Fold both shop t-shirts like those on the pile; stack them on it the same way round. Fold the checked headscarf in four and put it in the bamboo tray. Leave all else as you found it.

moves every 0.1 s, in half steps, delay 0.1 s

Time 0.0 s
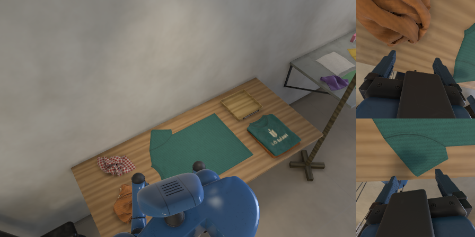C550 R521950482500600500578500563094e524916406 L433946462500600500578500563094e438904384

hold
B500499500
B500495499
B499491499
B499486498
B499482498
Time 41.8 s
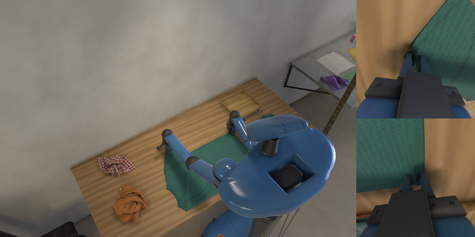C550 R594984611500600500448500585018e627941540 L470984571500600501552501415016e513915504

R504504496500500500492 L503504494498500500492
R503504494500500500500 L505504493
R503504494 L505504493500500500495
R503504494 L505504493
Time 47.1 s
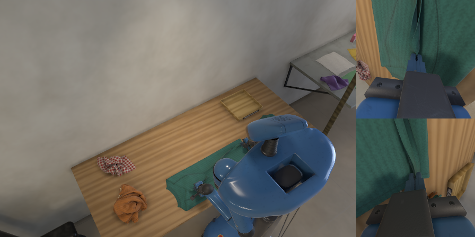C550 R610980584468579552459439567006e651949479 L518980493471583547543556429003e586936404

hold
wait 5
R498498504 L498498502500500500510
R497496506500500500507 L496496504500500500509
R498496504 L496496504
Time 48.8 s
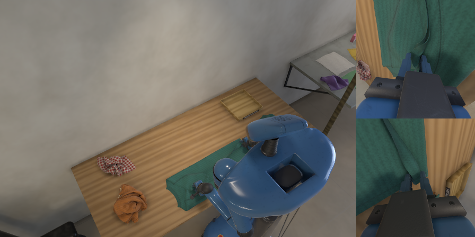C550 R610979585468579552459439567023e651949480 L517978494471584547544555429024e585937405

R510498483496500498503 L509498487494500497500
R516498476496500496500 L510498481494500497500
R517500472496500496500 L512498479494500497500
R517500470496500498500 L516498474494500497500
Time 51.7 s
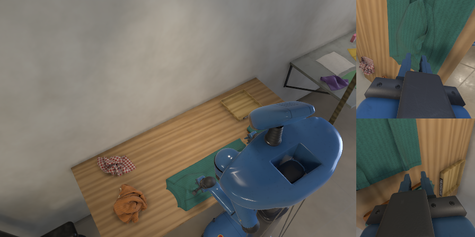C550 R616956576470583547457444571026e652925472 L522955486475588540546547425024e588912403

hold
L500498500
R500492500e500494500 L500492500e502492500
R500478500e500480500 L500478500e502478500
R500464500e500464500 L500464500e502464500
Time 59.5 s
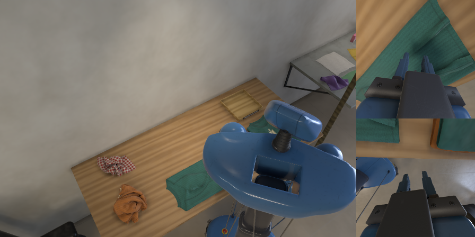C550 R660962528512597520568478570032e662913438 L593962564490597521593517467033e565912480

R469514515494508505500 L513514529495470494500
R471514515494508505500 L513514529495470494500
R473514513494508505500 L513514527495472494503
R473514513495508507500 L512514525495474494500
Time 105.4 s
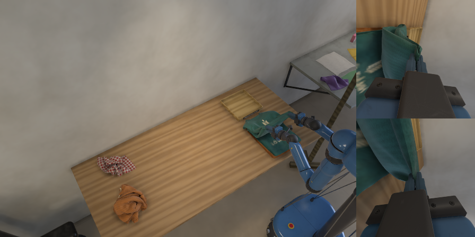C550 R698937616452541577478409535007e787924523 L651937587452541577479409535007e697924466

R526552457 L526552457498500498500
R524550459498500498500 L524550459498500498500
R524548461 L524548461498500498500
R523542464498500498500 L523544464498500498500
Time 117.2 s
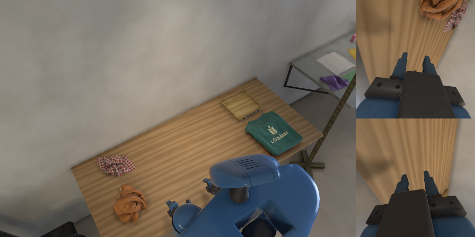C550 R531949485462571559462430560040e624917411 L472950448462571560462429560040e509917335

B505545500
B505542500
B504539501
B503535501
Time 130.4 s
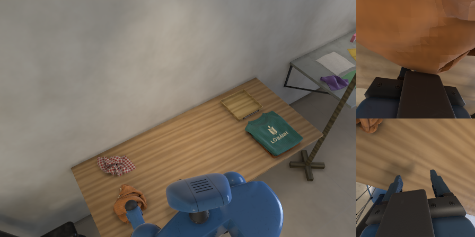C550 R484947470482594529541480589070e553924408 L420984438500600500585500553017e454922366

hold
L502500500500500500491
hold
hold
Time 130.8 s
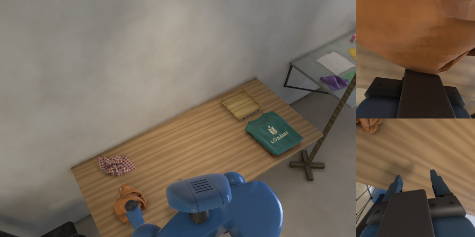C550 R484947470482594529541480589070e553924408 L420984438500600500585500553007e454922366

hold
L500500498500500500495
hold
hold
hold
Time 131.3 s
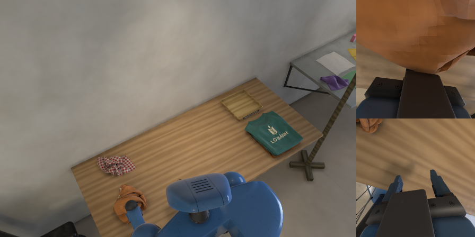C550 R484947470482594529541480589070e553924408 L420984438500600500585500553005e454922366

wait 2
R505498506500500502500 L498484504502500502500
R507494511500500504500 L497470508504500504500
R507494511502500504500 L495464511506498503500
R507494511502500504500 L495464511506498503500
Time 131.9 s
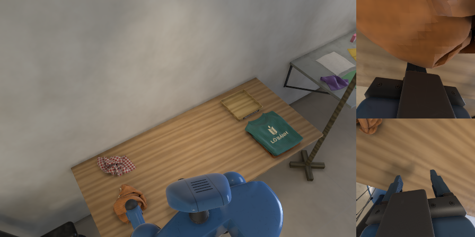C550 R485946471480593530541480589070e553924408 L419980439498600502585500553005e454922366

R507494511503500506500 L495462509506500503500
R507494511503498506503 L495460509506500503500
R509494513502498504500 L495458511506500503500
R509492513504500504500 L495456513506500503500
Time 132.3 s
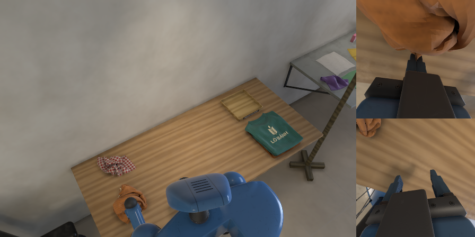C550 R487945474477592531541480589070e554924407 L418971441496600507585500553005e454923365

R509492513505500506500 L495454513507500505500
R509492513503500508504 L495450513507500505500
R509492515503500508500 L495448515509500505500
R509490515505500506500 L495444515509500505500
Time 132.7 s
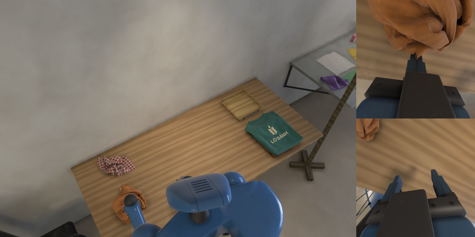C550 R489943477472590533542480588074e555924405 L417961444492599512585500553005e454922366

R507490513505498508500 L495440515511500505500
R507490513503498508500 L493438515511500507500
R509488515503498508500 L494434517513500509500
R509488515503498510503 L496428518515500509500
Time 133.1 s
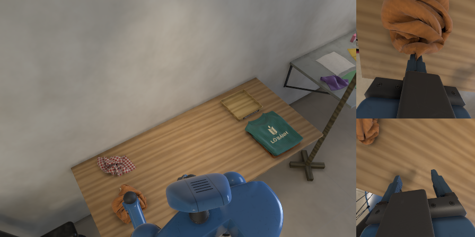C550 R491941481467587535543480588074e556924404 L416948448487597520585500553005e454922368

R509488515503498512500 L496426520517500510500
R509486515503498512500 L496422520519500512500
R509486515503496512500 L496418520521500512500
R510486517503496512500 L494416523521500514500
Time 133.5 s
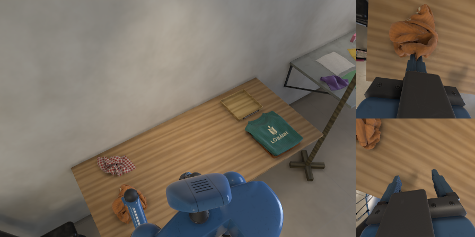C550 R493938484459584536542482589077e556924402 L415931452479592534585500553005e453921371

R510486517503496512500 L494412523523500514500
R508484515503496512500 L496408524523500514500
R508484515503496514500 L496406524523500514500
R509484515503498514503 L496404524524500516500
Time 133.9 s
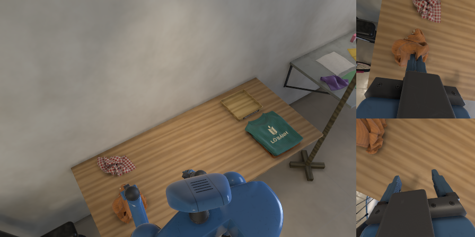C550 R495935488450578537541484590077e556924402 L414911457470582549585500553005e452920375

R509484515503498514500 L497402526526500516500
R508482515503496514500 L499400526526500516500
R505484514503496514500 L498398524526500516500
R505484512503496514500 L498398524526500516500
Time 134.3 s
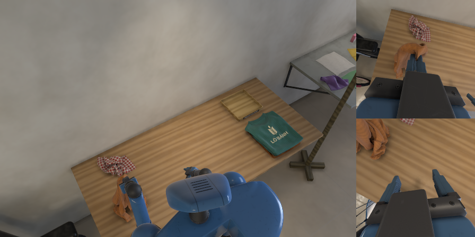C550 R496931491441572537540486590080e555924401 L413889463461568563585500553005e450917384

R503484512503494514500 L498398524526500516500
R503484512501492512500 L500396522523500514500
R503484512499490512500 L500398522519500512500
R501484512499490510500 L500400522517500510500
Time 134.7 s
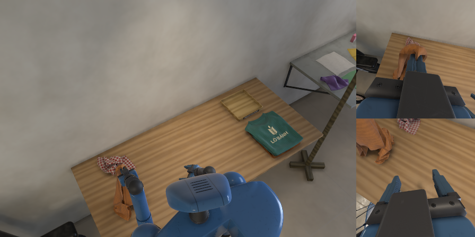C550 R497928494432565535537489592080e554924402 L413866468455551573585500553005e448912394

R501486510499490510500 L502400522515500509500
R503484510499490510500 L502400520515500509500
R503484510499490510500 L502402518515500509500
R503484510499490510503 L502406518515500509500
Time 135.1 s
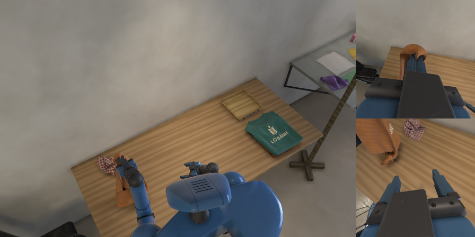C550 R498925496425560529530492595080e553924407 L413845473452539578585500553005e446901409

R501486508499490510500 L502408518515500509500
R501488508499492508500 L502412516513500509500
R501488506499492508500 L501414514513500509500
R501488506499492508500 L501418514513500507500
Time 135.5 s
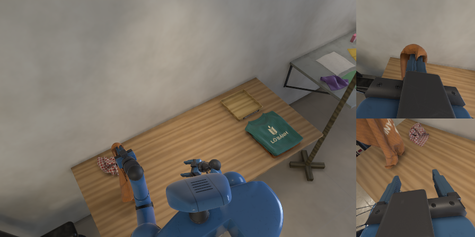C550 R498922498419554523524495597083e552924412 L413825477450528582585500553005e445889420

R501486506499492508500 L503422514513500507500
R501488506499492508500 L503426514513500507500
R501490506501492508500 L503428512511500507500
R500490504501494508500 L503432512511500507500
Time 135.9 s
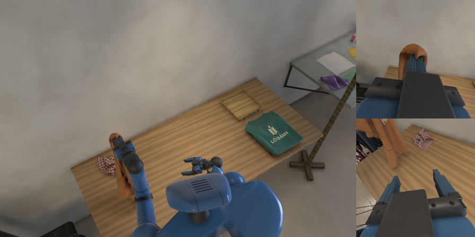C550 R498919500414548517517497598083e552924417 L414806480448517584585500553005e445876429

R500490502499494506500 L503436510511500507500
R500490504499494506500 L503440508509500505500
R500492504501494506500 L503444508509500505500
R498492502501494506500 L503448508509500505500
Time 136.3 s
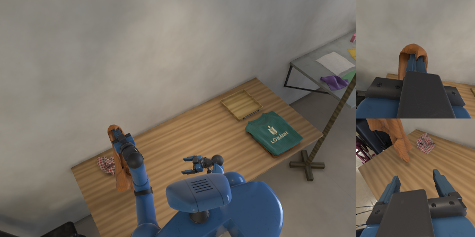C550 R498917501411544512513498599083e552923420 L414793483448510585585500553005e445867433

R498494502498496504500 L503450508509500505500
R500494502498496504500 L503452508509500505500
R500492502500496504500 L505456506506500503500
R498492502500496504500 L505460506506500503500
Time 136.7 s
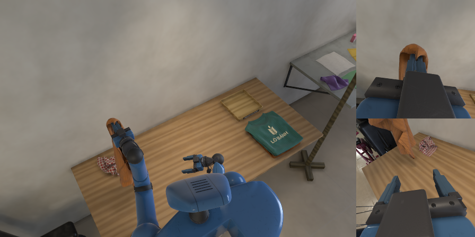C550 R498916501409541509510499599083e552923422 L415784484447504585585500553005e445862435

R498494502498496504500 L503460506506500503500
R500496500498496504503 L502462504506500503500
R500496500500496504500 L502462504506500503500
R498494500500496504500 L502466504506500503500
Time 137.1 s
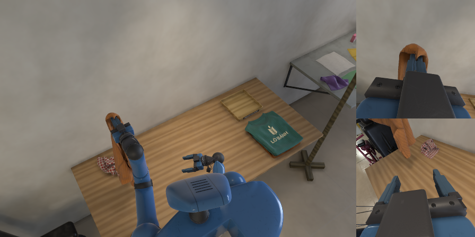C550 R497915501408539506507500600083e552923424 L415776486447499585585500553005e446856437

L502478502
R500498500
hold
hold
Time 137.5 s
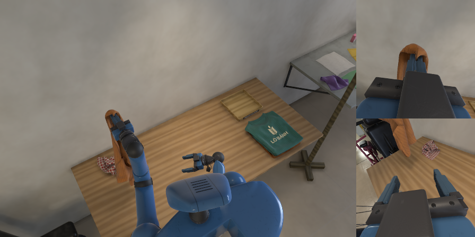C550 R497914502407537505506500600086e552923425 L416772486447497585585500553005e446853438

hold
hold
hold
hold
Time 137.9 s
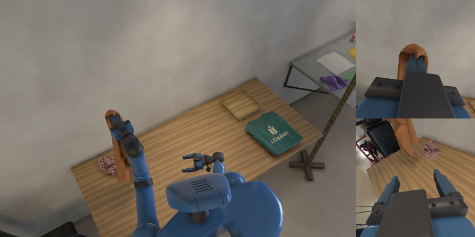C550 R497914502407537505506500600086e552923425 L416772486447497585585500553005e446854438

L500498498
hold
hold
hold
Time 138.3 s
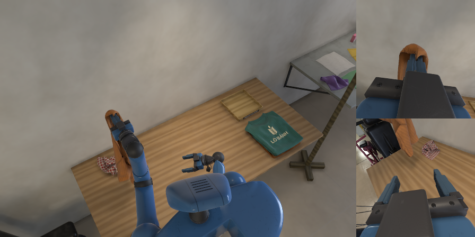C550 R497914502407537505506500600086e552923425 L415772486447497585585500553005e446853438

L502496498
R502490500e500490500 L502488498e500492500
R502474500e500474500 L500474498e500478500
R500458500e500462500 L500460498e500462500
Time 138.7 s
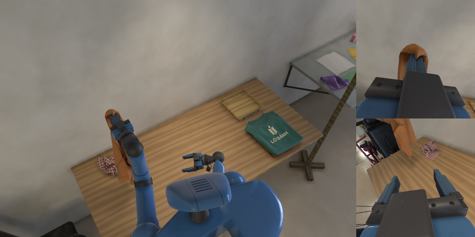C550 R497913502407537505506500600086e552922425 L416770486447497585585500553005e446852438

R500450498e500458502 L500450498e500452502
R500448498e500458504 L502448498e500450502
R500456498e500460502 L502454498e500458500
R500460500e500460500 L500460500e500462500
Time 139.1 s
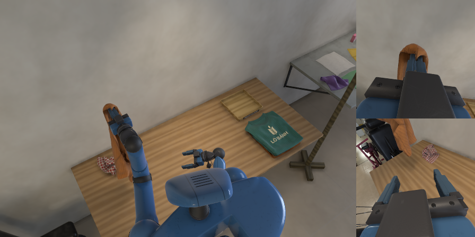C550 R497902502407537505506500600086e552913425 L416759486447497585585500553005e446842438

R500460500e500460500 L500458500e500460500
R500460500e500460500 L500460500e500462500
R500462498e500460498 L500462498e500466500
R502472498e499460494 L500470498e502474496
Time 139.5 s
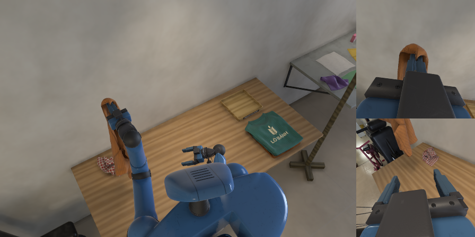C550 R497893502407537505506500600086e552904425 L416751486447497585585500553005e446833438

R502486498e499476494
R500496500
L500498500
hold
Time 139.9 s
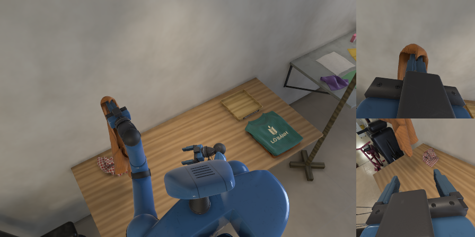C550 R497891502407537505506500600086e552899425 L415748486447497585585500553005e446830438

hold
hold
B500499500
B500494500
